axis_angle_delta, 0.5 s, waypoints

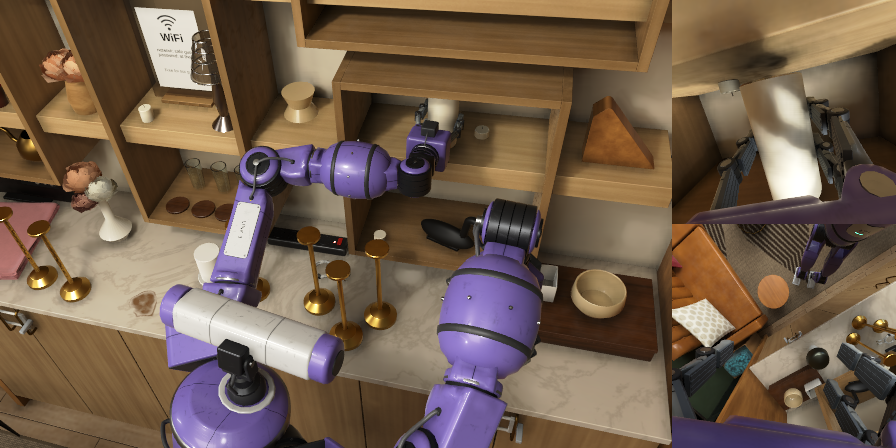R 407 -197 1550, 0 0 -100, 0 100 0, 128. L 709 357 1520, 76 64 -9, -64 76 0, 69. Camera -45 -620 2422, 29 64 -71, 87 -49 -8

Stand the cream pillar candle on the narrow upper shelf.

right position: -0.1 -0.1 0.0; rotation: 0.21 0.97 -0.07 0.1
left position: 2.5 2.4 -1.9; rotation: 0.45 -0.77 -0.45 0.5; gripper: 5.9
